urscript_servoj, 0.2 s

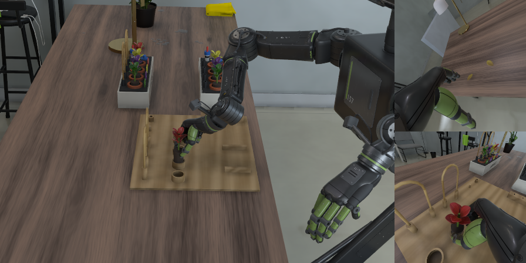R joints 82 38 -106 105 39 -94 166, 541 -231 65, 50 9 -86, 15 -99 -2, 17, tips 15 23 125, 15 67 126, 7 44 70, -9 41 62, -21 39 56. L joints 46 107 -34 128 80 -66 48, 368 422 258, 0 0 -100, -96 -26 0, 96, tips 15 12 123, 21 -106 124, 4 -106 125, -13 -107 122, -28 -104 102. Torso joints 357. Base. Camera 899 1297 1008, -23 -84 -49, -97 24 3
servoj([1.4373, 0.6651, -1.8517, 1.8243, 0.6731, -1.6486, 2.9047]) # right
rq_move(210) # right
set_thumb([0.015, 0.023, 0.125]) # right
set_index([0.015, 0.067, 0.126]) # right
set_middle([0.007, 0.044, 0.070]) # right
set_ring([-0.009, 0.041, 0.062]) # right
set_little([-0.021, 0.039, 0.056]) # right
servoj([0.8037, 1.8626, -0.6002, 2.2330, 1.4025, -1.1533, 0.8357]) # left
rq_move(0) # left
set_thumb([0.015, 0.012, 0.123]) # left
set_index([0.021, -0.106, 0.124]) # left
set_middle([0.004, -0.106, 0.125]) # left
set_ring([-0.013, -0.107, 0.122]) # left
set_little([-0.028, -0.104, 0.102]) # left
set_torso([0.357])
set_base([0.000, 0.000, 0.0000])

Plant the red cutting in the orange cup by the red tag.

servoj([1.4391, 0.6654, -1.8503, 1.8257, 0.6748, -1.6505, 2.9033]) # right
rq_move(249) # right
set_thumb([0.016, 0.031, 0.123]) # right
set_index([0.016, 0.060, 0.124]) # right
set_middle([0.007, 0.044, 0.067]) # right
set_ring([-0.010, 0.041, 0.059]) # right
set_little([-0.021, 0.039, 0.055]) # right
